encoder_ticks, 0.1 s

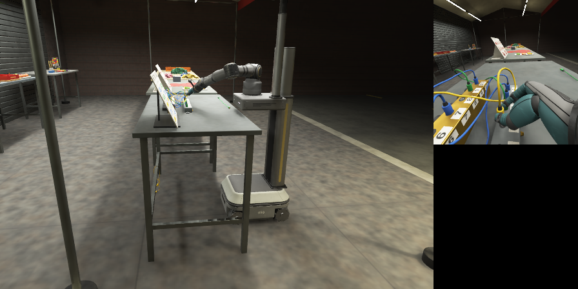R joints -50 85 -72 117 -59 -15 -148, 521 -218 895, 73 -19 -66, -24 -97 1, 3, tips 13 28 104, 14 49 106, 5 38 52. Torso joints 574. Base. Camera 621 1943 1203, -15 -94 -31, -99 15 2
1482,3019,1230,3374,1374,1881,362,3,13,28,104,14,49,106,5,38,52,574,0,0,2048

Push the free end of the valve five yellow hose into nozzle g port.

1488,3011,1242,3367,1350,1897,365,0,14,38,101,15,39,103,5,38,52,574,0,0,2048
